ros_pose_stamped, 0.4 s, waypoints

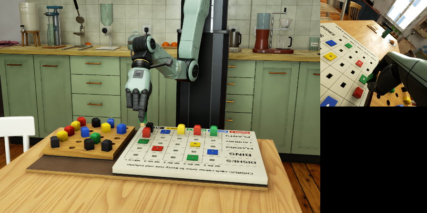R 612 -105 122, 2 0 -100, 99 10 2, 10, tips 19 35 148, 21 74 150, 9 54 75, -13 52 67. Camera 1775 248 463, -94 -23 -25, -24 97 1
pose: {position: {x: 0.6121, y: -0.1049, z: 0.1217}, orientation: {x: 0.671, y: 0.741, z: 0.007, w: 0.008}}
gripper: {position: 0.0097}
thumb: {thumb_x: 0.0189, thumb_y: 0.0352, thumb_z: 0.1484}
index: {index_x: 0.0209, index_y: 0.0739, index_z: 0.1501}
middle: {middle_x: 0.0085, middle_y: 0.0541, middle_z: 0.0753}
ring: {ring_x: -0.0134, ring_y: 0.0521, ring_z: 0.0670}

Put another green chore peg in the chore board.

pose: {position: {x: 0.5720, y: -0.0457, z: 0.0967}, orientation: {x: 0.683, y: 0.731, z: 0.005, w: 0.006}}
gripper: {position: 0.0000}
thumb: {thumb_x: 0.0203, thumb_y: 0.0499, thumb_z: 0.1446}
index: {index_x: 0.0229, index_y: 0.0600, index_z: 0.1460}
middle: {middle_x: 0.0085, middle_y: 0.0533, middle_z: 0.0759}
ring: {ring_x: -0.0134, ring_y: 0.0522, ring_z: 0.0671}
